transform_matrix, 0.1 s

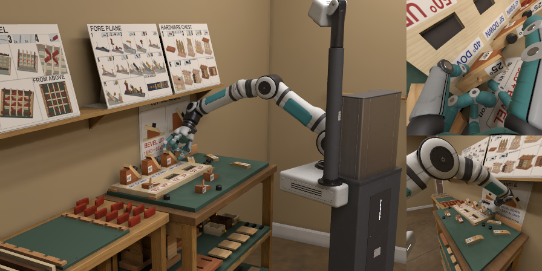R 663 357 888, -17 65 -74, 95 31 5, 53, tips 0 -29 146, 110 -35 131, 22 30 147, -22 30 147, 20 6 93. Base. Camera -1106 1687 1473, 74 -63 -22, -65 -76 0
matrix: -0.263 0.949 -0.173 0.663 0.698 0.311 0.645 0.357 0.666 0.049 -0.744 0.888; gripper: 0.053; thumb: 0.000 -0.029 0.146; index: 0.110 -0.035 0.131; middle: 0.022 0.030 0.147; ring: -0.022 0.030 0.147; little: 0.020 0.006 0.093
base: 0.000 0.000 0.000

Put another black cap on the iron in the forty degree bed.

matrix: -0.263 0.949 -0.173 0.665 0.698 0.311 0.645 0.351 0.666 0.049 -0.744 0.894; gripper: 0.052; index: 0.111 -0.036 0.129; middle: 0.022 0.030 0.146; ring: -0.022 0.030 0.146
